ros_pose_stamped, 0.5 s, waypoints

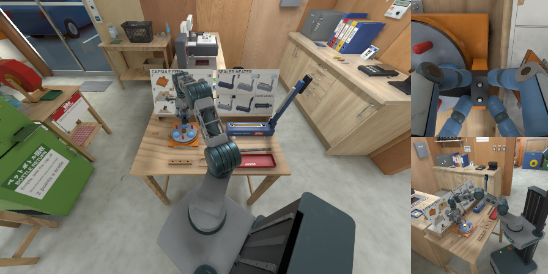R 560 -387 97, 0 0 -100, -12 -99 0, 34, tips 0 -26 156, 27 0 157, 0 27 156, -26 0 156. Base. Head -52 50. Camera -12 102 742, 40 -50 -77, -78 -62 0
pose: {position: {x: 0.5604, y: -0.3868, z: 0.0965}, orientation: {x: -0.998, y: 0.060, z: 0.001, w: 0.001}}
gripper: {position: 0.0343}
thumb: {thumb_x: 0.0000, thumb_y: -0.0263, thumb_z: 0.1562}
index: {index_x: 0.0271, index_y: 0.0000, index_z: 0.1566}
middle: {middle_x: 0.0000, middle_y: 0.0271, middle_z: 0.1563}
ring: {ring_x: -0.0263, ring_y: 0.0000, ring_z: 0.1563}
base: {forward: 0.0000, left: 0.0000, turn_left: 0.000}
head: {pan: -0.902, tilt: 0.874}

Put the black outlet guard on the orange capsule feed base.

pose: {position: {x: 0.5607, y: -0.3869, z: 0.0947}, orientation: {x: -0.998, y: 0.060, z: 0.000, w: 0.001}}
gripper: {position: 0.0389}
thumb: {thumb_x: 0.0000, thumb_y: -0.0293, thumb_z: 0.1565}
index: {index_x: 0.0300, index_y: 0.0000, index_z: 0.1567}
middle: {middle_x: 0.0000, middle_y: 0.0301, middle_z: 0.1564}
ring: {ring_x: -0.0293, ring_y: 0.0000, ring_z: 0.1564}
head: {pan: -0.899, tilt: 0.873}
